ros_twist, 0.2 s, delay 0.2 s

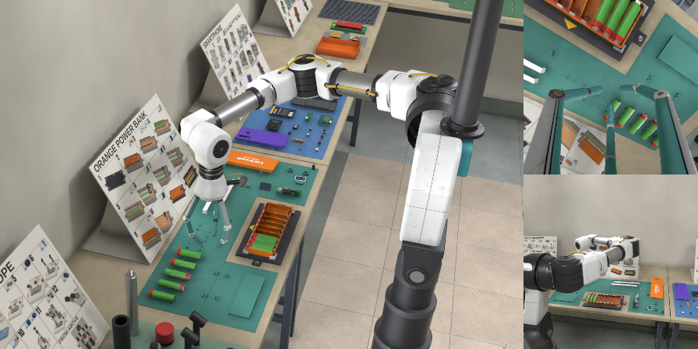R 527 -53 50, -1 -1 -100, -1 100 -1, 38, tips 0 -25 199, 23 13 200, -22 12 200. Base. Camera 65 1356 1227, 20 -81 -55, -96 -27 6

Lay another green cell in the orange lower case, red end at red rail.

twist: {linear: {x: 0.043, y: 0.035, z: -0.025}, angular: {x: 0.00, y: -0.04, z: -0.04}}
gripper: {position: 0.038}
thumb: {thumb_x: 0.000, thumb_y: 0.000, thumb_z: 0.000}
index: {index_x: 0.000, index_y: 0.000, index_z: 0.000}
middle: {middle_x: 0.000, middle_y: 0.000, middle_z: 0.000}
cmd_vel: {linear: {x: 0.000, y: 0.000}, angular: {z: 0.00}}
